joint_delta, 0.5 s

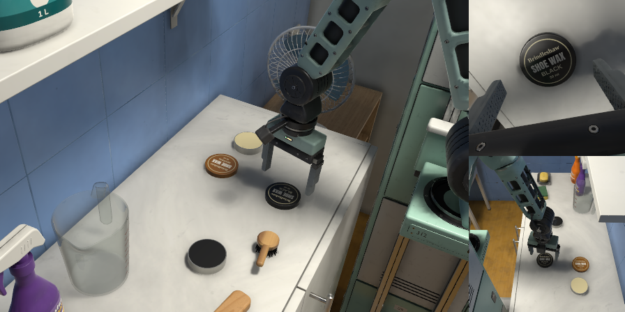R joints 79 19 -11 139 14 23 -89, 237 -447 59, 3 -1 -100, -22 -98 0, 100. Torso joints 652. Camera 1009 -213 725, -71 -33 -61, -46 88 6

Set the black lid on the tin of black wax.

R519536523505522459481500
